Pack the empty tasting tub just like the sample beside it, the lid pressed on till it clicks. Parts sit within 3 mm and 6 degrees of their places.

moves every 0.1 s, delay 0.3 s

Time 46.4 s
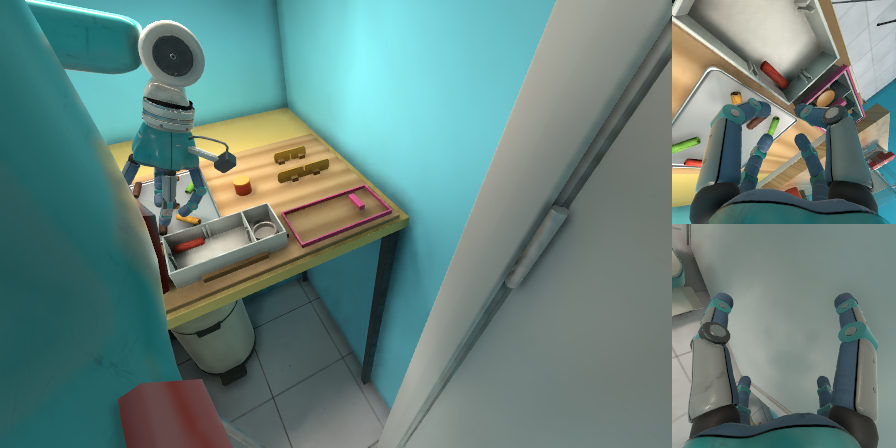C543 R578638178547567557586479454126t500427623i572500623m500572623r428500623e513542142 L433574339475592471557490418037t500524624i527500623m500474623r474500623e388503323 E552543

L494498516513468481500t500497499i495500499m500504499r505500499
L493499515514469483500t500502501i500500501m500499501r499500501
L495500515514470486500m500495503
L496501515514471489500
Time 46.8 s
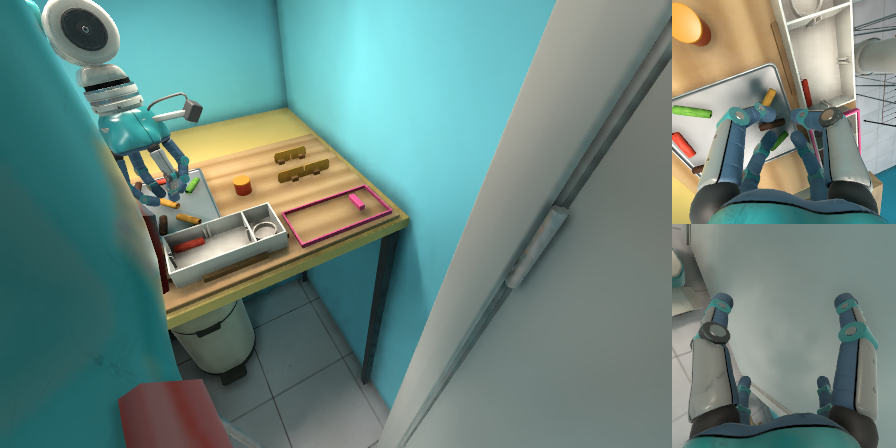C543 R578638178547567557586479454126t500427623i572500623m500572623r428500623e513542142 L432573347521597485584474453021t500517621i518500621m500482621r483500621e377503304 E552543

L496502515514471491500i502500501
L496503514513472493500
L497504514512472495500
L498504514512472497500
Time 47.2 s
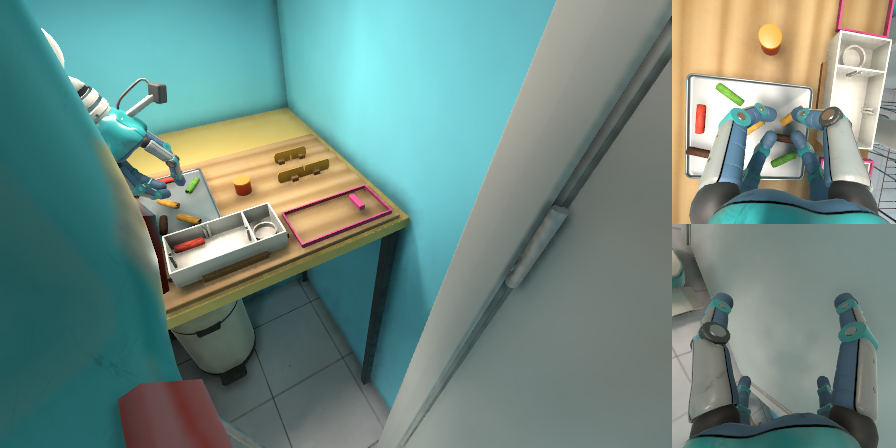C543 R578638178547567557586479454126t500427623i572500623m500572623r428500623e513542142 L430573354538590519592464486028t500521623i520500623m500479623r480500623e376511284 E552543

L498505515510472498500
L498506515508473499500
L498508516506473500500
L498508516505474501500
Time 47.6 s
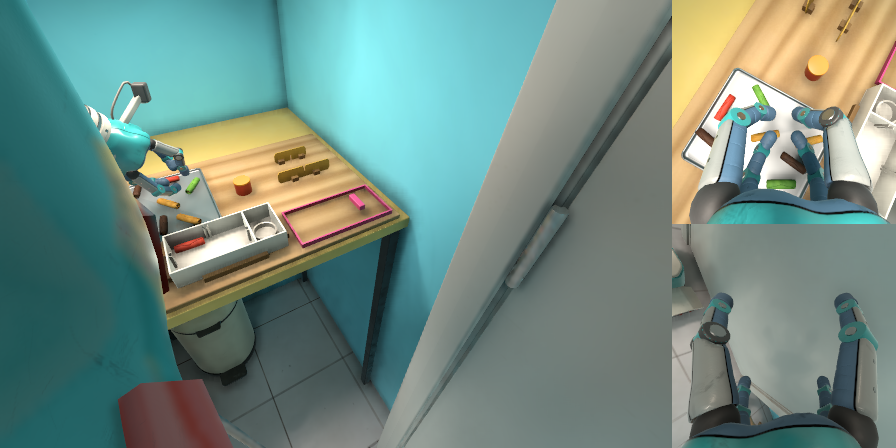C543 R578638178547567557586479454126t500427623i572500623m500572623r428500623e513542142 L428575361529582549589458517028t500521623i521500623m500479623r479500623e385523269 E552543

L498509514503481501500
L498509513501489501500
L497507510
L498505507
